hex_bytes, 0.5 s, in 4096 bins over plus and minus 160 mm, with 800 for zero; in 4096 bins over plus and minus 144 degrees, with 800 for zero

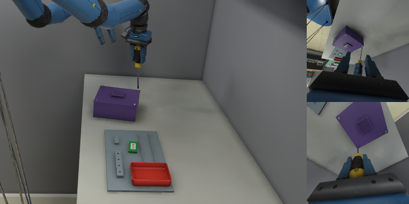R -6 512 1608, 7 99 14, -92 1 39, 31. L -146 485 1742, 42 80 -44, 81 -11 58, 44. Base. Camera 735, 4 40 92, 99 -11 0

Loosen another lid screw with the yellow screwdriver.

7EF8278037FE802B6BFFF800800800800800800878800800800
